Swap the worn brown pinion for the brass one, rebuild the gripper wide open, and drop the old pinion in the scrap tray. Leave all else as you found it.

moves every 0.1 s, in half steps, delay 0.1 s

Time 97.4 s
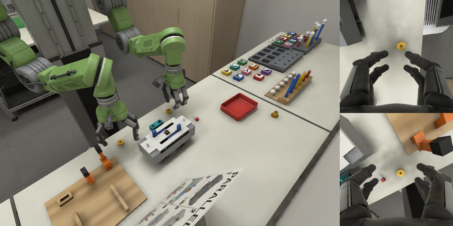C544 R447630354501599489401500489090t518447647i518553647m482553647r482447646e378587391 L496631399500600500450500587036t518526647i518474647m482475647r482526647e448588455

R508478503487536501500 L516482491500538500500
R508478503487536501500 L515482489500540500500
R510478502488538503500 L517484489500540500500
R510476502488538503500 L517484489499540498500
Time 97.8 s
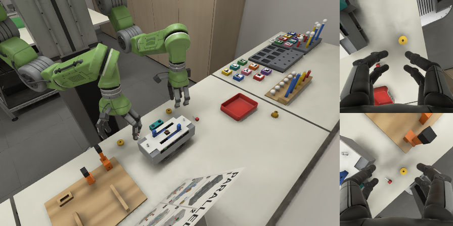C544 R449625354497598481401500515090t518447647i518553647m482553647r482447646e382586391 L500628397500600500477500597036t518526647i518474647m482475647r482526647e451586452

R512476502488536503500 L515482489499540498500
R512476502488536503500 L515482489500540500500
R513476501491536504500 L516482491500538500500
R515478500492536506500 L516482491500538500500
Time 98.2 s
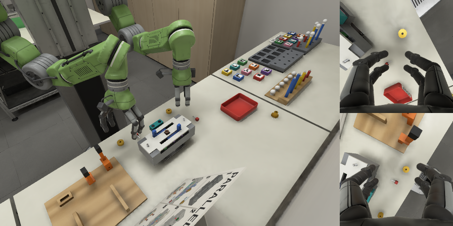C544 R451620354489596474409500541090t518447647i518553647m482553647r482447646e388582390 L503625394500600500505500600036t518526647i518474647m482475647r482526647e454583449

R521478498490536506500 L516482491499540498500
R524476496490536506500 L517482489499540498500
R534474492490536506500 L517482489500540500500
R549474488492536508500 L517482489500540500500
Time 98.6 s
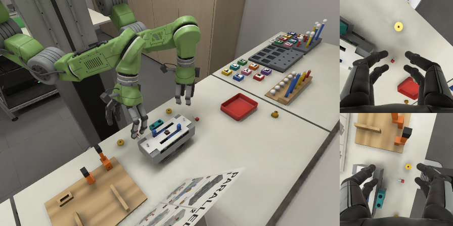C544 R456616353478593472422500563090t518447647i518553647m482553647r482447646e399574388 L507621392500600499533501594036t518526647i518474647m482475647r482526647e457580446

R566478481494528507500e587430479 L515482489500538500500e510492492
R580484473497514503500 L515482489499538498500
R579496471 L515482489499540498500
R563508474 L515484489500540500500
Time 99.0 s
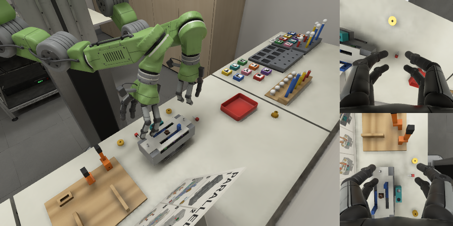C544 R470612349468591473434499575090t518447647i518553647m482553647r482447646e417563383 L511618390500600499558500582036t518526647i518474647m482475647r482526647e460577443

R539514479 L515482489500540500500
R519518483 L513480490500540500500
R505514491 L510482492500534500500
L508486492499526498500
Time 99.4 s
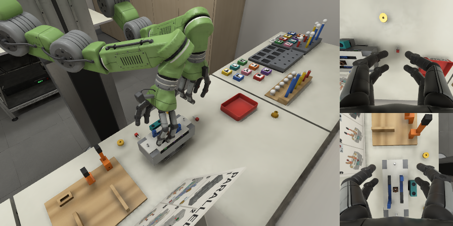C544 R478615345469591473433499575090t518447647i518553647m482553647r482447646e423564381 L514615388499600500579501562036t518526647i518474647m482475647r482526647e463573441

L505492496499516498500
R498500501499500498500e497486499 Le503484497
hold
hold
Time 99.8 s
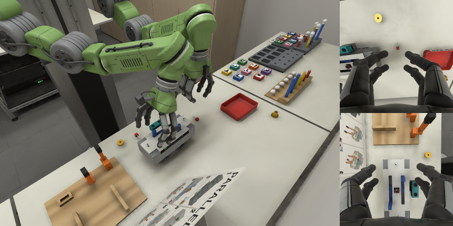C544 R478616344470591473433500575090t518447647i518553647m482553647r482447646e422562381 L516614387500600500584500554036t518526647i518474647m482475647r482526647e463571440

hold
R496508502
R496520502
R498528501e502526499
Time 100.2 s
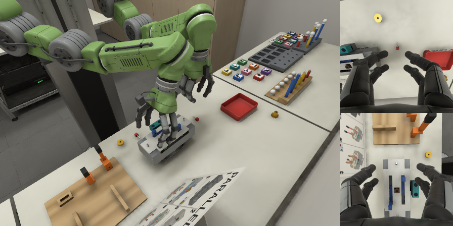C544 R478617345470591473433500575090t518447647i518553647m482553647r482447646e422563381 L515614387500600499584500554036t518526647i518474647m482475647r482526647e463572440

R498532501e502524499
R496532502
R498522501 L498496501
R498512501
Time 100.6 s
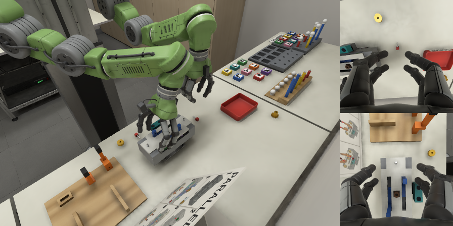C544 R478623345469591473433500575090t518447647i518553647m482553647r482447646e422567381 L516614387500600499584500554036t518526647i518474647m482475647r482526647e463572440

hold
hold
hold
Rt500504500i500498500m500498500r500503500
Rt500506500i500496500m500495500r500505500
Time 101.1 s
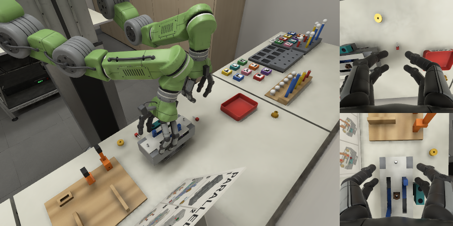C544 R478624345470591473433500574089t518448647i518553647m482553647r482447646e422568381 L515614387500600499584500554036t518526647i518474647m482475647r482526647e463572440

Ri500496500r500505500
Ri500496500m500495500r500505500
Ri500496500m500495500r500505500
Rt500501500i500495500m500495500r500505500
Rt500502500i500495500m500500499r500501500
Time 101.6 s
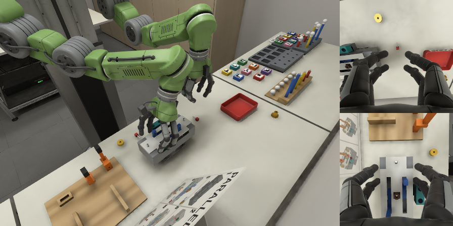C544 R478624345470591473433500574078t518453647i518547647m482547647r482453646e422568381 L516614387500600499584500554036t518526647i518474647m482475647r482526647e463572440

Rt500503500i500495500m500501500
Rt500503500i500495500
Rt500503500i500495500
Rt500504500i500495500
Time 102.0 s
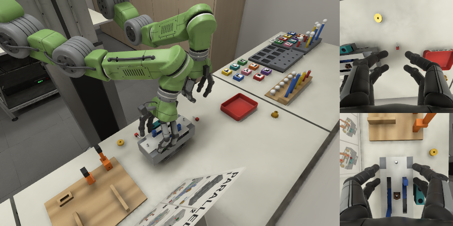C544 R478624345470591473433500574069t518456647i518541647m482548647r482453646e422568381 L516614387500600499584500554036t518526647i518474647m482475647r482526647e463572440

Rt500505500i500495500
Rt500505500i500495500
Rt500505500i500495500
Rt500505500i500495500
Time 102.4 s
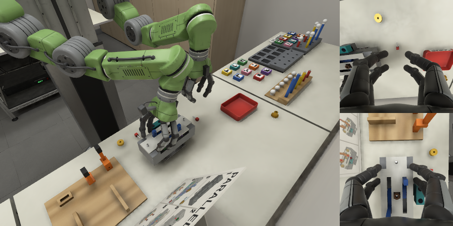C544 R478624345470591473433500574058t518462647i518535647m482548647r482453646e422568381 L515614387500600499584500554036t518526647i518474647m482475647r482526647e463572440

Rt500505500i500495500
Rt500505500i500495500
Rt500505500i500494500
Rt500505500i500494500
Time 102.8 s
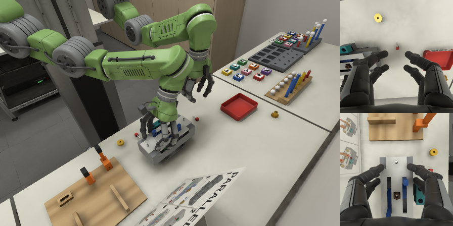C544 R478624345470591473433500574046t518468647i518530647m482548647r482453646e422568381 L516614387500600499584500554036t518526647i518474647m482475647r482526647e463572440

Rt500505500i500494500
Rt500506500i500494500
Rt500506500i500494500
Rt500506500i500494500
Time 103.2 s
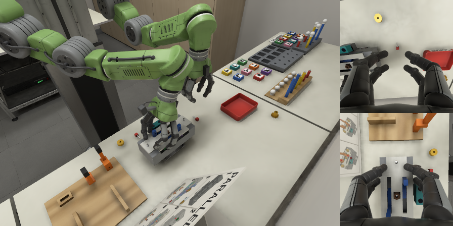C544 R478624345470591473433500574031t518475647i518522647m482548647r482453646e422568381 L516614387500600499584500554036t518526647i518474647m482475647r482526647e463572440

Rt500506500i500494500
Rt500506500i500494500
Rt500506500i500494500
Rt500506500i500494500
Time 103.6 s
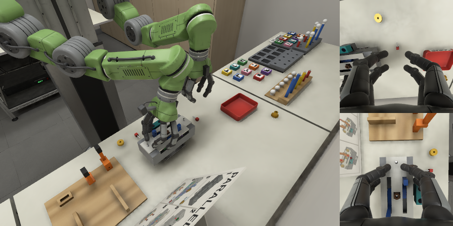C544 R478624345470591473433500574016t518483647i518515647m482548647r482453646e422568381 L516614387500600499584500554036t518526647i518474647m482475647r482526647e463572440

Rt500506500i500494500
Rt500506500i500494500
Rt500506500i500494500
Rt500506500i500495499
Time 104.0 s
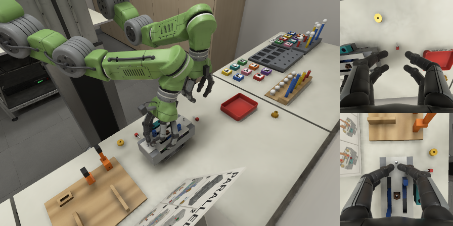C544 R478624345470591473433500574002t518491647i518508647m482548647r482453646e422568381 L516614387500600499584500554036t518526647i518474647m482475647r482526647e463572440

Rt500502499i500496498m500495500r500505500
Rt500508495i500486493m500484499r500516499
Rt500502498i500495497m500494500r500507500
Rr500505500
hold
Rt500502499
Rt500501499i500497498
hold
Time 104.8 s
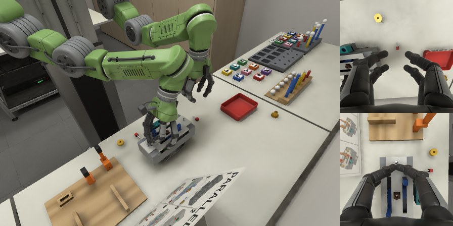C544 R478624345470591473433500574000t518492646i518505646m482547647r482454646e422568381 L515614387500600499584500554036t518526647i518474647m482475647r482526647e463572440

Ri500497499
hold
Rt500502499i500496499
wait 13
R495498498506500493500
R495498498512500486500
R495492498511500489500
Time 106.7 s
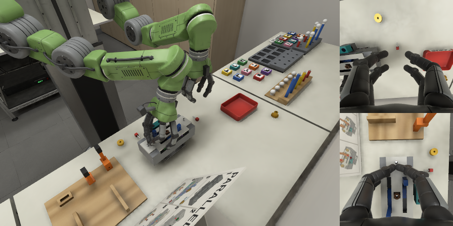C544 R478624345474594476433500574000t518492646i518505646m482547647r482454646e420569380 L516614387500600499584500554036t518526647i518474647m482475647r482526647e463572440

R496486500
R498482501
R498482501
R498480501
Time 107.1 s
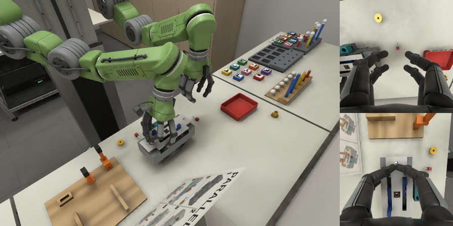C544 R478622344475594478433500574000t518492646i518505646m482547647r482454646e419568380 L515614387500600499584500554036t518526647i518474647m482475647r482526647e463572440

R496476502
R496474502
R498472501
R497470499
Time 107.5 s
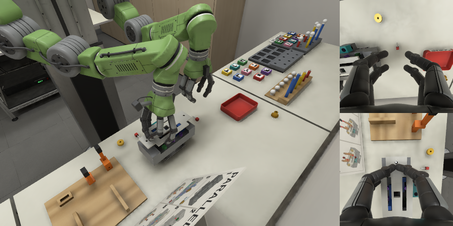C544 R478617345476594478433500574000t518492646i518505646m482547647r482454646e420566380 L515614387500600499584500554036t518526647i518474647m482475647r482526647e463572440

R495468498
R476470488
R453474476
R428484463
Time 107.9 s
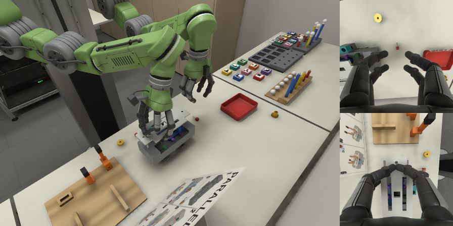C544 R474611342476594478433500574000t518492646i518505646m482547647r482454646e416563380 L516614387500600499584500554036t518526647i518474647m482475647r482526647e463572440

R411494453 L495498498
R402502447 L488498486
R404502447 L476498469
R410502451 L461498443
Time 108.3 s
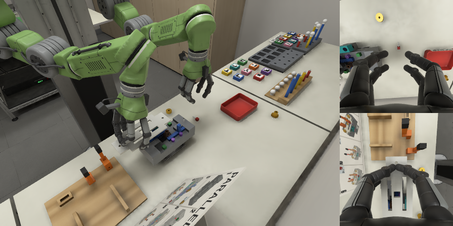C544 R456610332476595478433500574000t518492646i518505646m482547647r482454646e402566379 L513613384500600499584500554036t518526647i518474647m482475647r482526647e463572439

R416502455e448500500 L446498423
R430502462 L439498411
R445500471 L437498407
R462500481 L440498412
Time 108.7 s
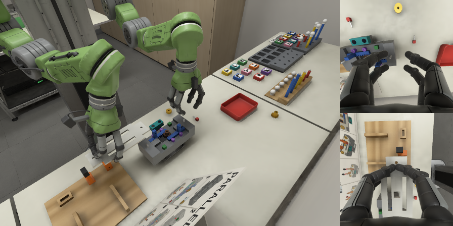C544 R441611324476595478433500574000t518492646i518505646m482547647r482454646e393567379 L502614367500600500584500554036t518526647i518474647m482475647r482526647e463572430

R478500490 L445496419
R490500496 L453498433
L463498448498500501500
L475498465
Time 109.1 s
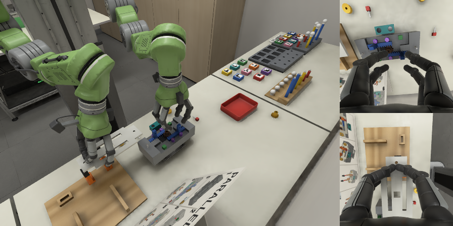C544 R438611322476595478433500574000t518492646i518505646m482547647r482454646e392567379 L492613352500600500584500554036t518526647i518474647m482475647r482526647e462570420

L483498481
L491498493
hold
hold
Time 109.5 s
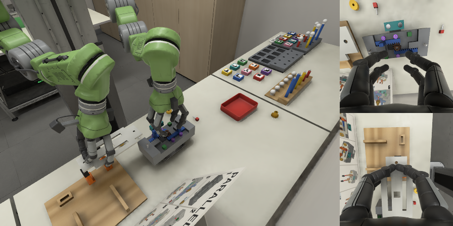C544 R438611323475594478433500575000t518492646i518505646m482547647r482454646e392567379 L490613349500600500584500554036t518526647i518474647m482475647r482526647e461570418

R499498503
hold
hold
L501498502
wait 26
L500510504t500498500i500502500m500502500r500498500
L500522504t500495500i500506500m500505500r500495500
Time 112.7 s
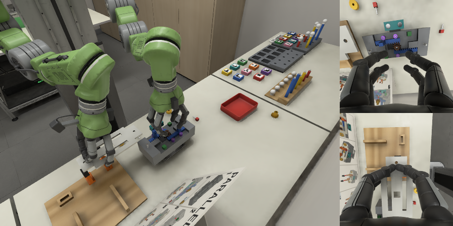C544 R438611323475594478433500575000t518492646i518505646m482547647r482454646e391567380 L490614349500600500584500554035t518526647i518474647m482475647r482526647e461570418

L500534504t500495500m500505500r500495500
L499536503500500500500t500495500i500506500m500505500r500495500
L497534503t500499499i500502499m500502499r500498499
L499528503t500495499i500507498m500507498r500493498
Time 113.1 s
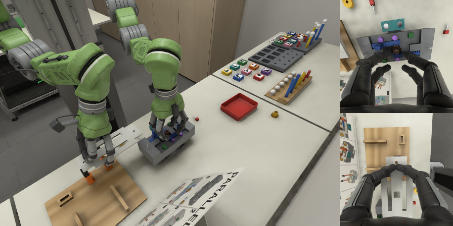C544 R438611323475594478433500575000t518492646i518505646m482547647r482454646e391567380 L490621349500600500584500554023t518520646i518481647m482480646r482520647e461574419

L499522503t500498500i500502500m500502500r500498500e500520500
L499514503t500499500i500503500m500502500r500498500e502516499
R499498503500502500500 L499506503t500496499i500507498m500507498r500493498e502508499
Lt500500501i500499501m500499501r500500501e501498497
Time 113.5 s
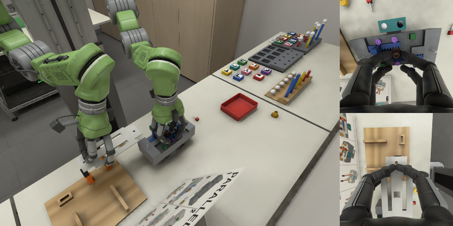C544 R438611323475594478434500575000t518492646i518505646m482547647r482454646e392568379 L490625350500600500584500554015t518517646i518485646m482485645r482516646e461577420

Lt500501501i500497501
Li500496501
hold
hold
hold
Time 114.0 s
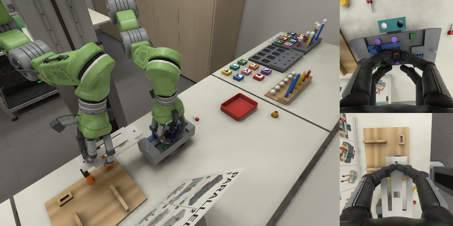C544 R438611323475594478434500575000t518492646i518505646m482547647r482454646e392568379 L490625350500600500584500554019t518518647i518482647m482482647r482517647e461577420

hold
Lt500495500i500505500m500505500r500495500
Lr500494500
Lt500494500i500505500m500506500r500494500
Lt500499500i500501500m500506500r500494500
Lm500506500r500494500
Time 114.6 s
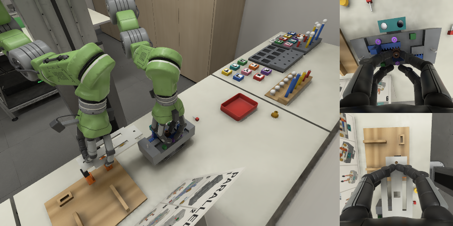C544 R438611323475594478434500575000t518492646i518505646m482547647r482454646e392568379 L490625350500600500584500554012t518513647i518485647m482489647r482511647e461577420

Lm500506499r500494499
Lt500497499i500503499m500502499r500498499
Lt500494498i500509497m500506497r500494497
Lt500490496i500513495m500510495r500490495
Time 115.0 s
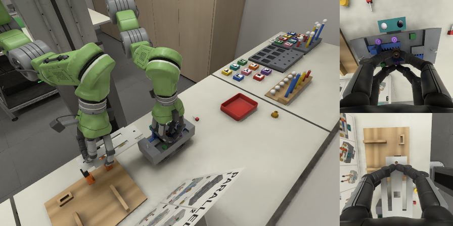C544 R438611323475594478434500575000t518492646i518505646m482547647r482454646e392568379 L490625350500600500584500554011t518513647i518486647m482493646r482506646e461577420

Lt500489496i500515494m500512494r500488494
L499496503
L499490503t500490496i500515494
L498484501
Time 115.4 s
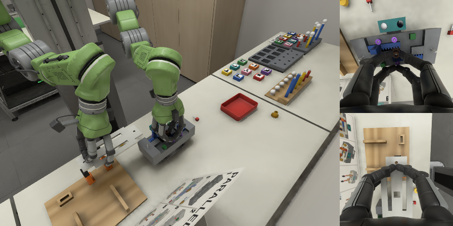C544 R438611323475594478434500575000t518492646i518505646m482547647r482454646e392568379 L490624350500600500584500554009t518512647i518486647m482494645r482505646e461576420

L498482501
L499474503
L499458503
L505446513
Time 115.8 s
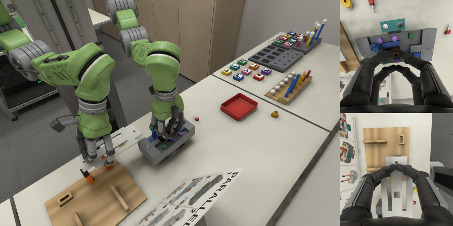C544 R438611323475594478434500575000t518492646i518505646m482547647r482454646e392568379 L490619350500600500584500554009t518512647i518486647m482494645r482505646e461574419

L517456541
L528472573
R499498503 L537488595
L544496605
